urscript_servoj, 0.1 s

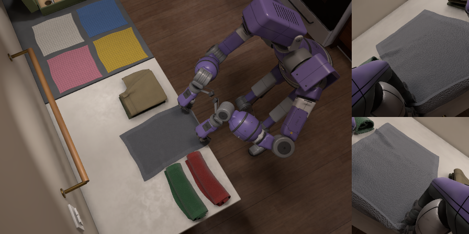R joints 64 14 -34 108 14 -101 38, 536 -63 842, -10 4 -99, 100 0 -10, 0, tips 14 35 125, 21 50 126, 4 49 126, -13 47 122. L joints 82 35 -58 110 36 -89 59, 537 94 842, -10 -3 -99, -100 0 10, 0, tips 14 -39 125, 21 -51 126, 3 -49 126, -12 -47 122. Torso joints 374. Base. Camera 958 632 2415, -20 -39 -90, -89 46 0
servoj([1.1238, 0.2403, -0.5853, 1.8836, 0.2529, -1.7638, 0.6677]) # right
rq_move(255) # right
set_thumb([0.014, 0.035, 0.125]) # right
set_index([0.021, 0.050, 0.126]) # right
set_middle([0.004, 0.049, 0.126]) # right
set_ring([-0.013, 0.047, 0.122]) # right
servoj([1.4289, 0.6100, -1.0152, 1.9116, 0.6268, -1.5462, 1.0316]) # left
rq_move(255) # left
set_thumb([0.014, -0.039, 0.125]) # left
set_index([0.021, -0.051, 0.126]) # left
set_middle([0.003, -0.049, 0.126]) # left
set_ring([-0.012, -0.047, 0.122]) # left
set_torso([0.374])
set_base([0.000, 0.000, 0.0000])

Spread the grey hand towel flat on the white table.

servoj([1.2084, 0.2283, -0.5929, 1.7660, 0.3563, -1.8190, 0.6687]) # right
set_thumb([0.021, 0.081, 0.100]) # right
set_index([0.018, 0.025, 0.112]) # right
set_middle([0.005, 0.034, 0.118]) # right
servoj([1.4727, 0.5650, -0.9958, 1.7944, 0.7440, -1.5877, 0.9671]) # left
set_thumb([0.021, -0.082, 0.100]) # left
set_index([0.019, -0.026, 0.112]) # left
set_middle([0.006, -0.034, 0.117]) # left
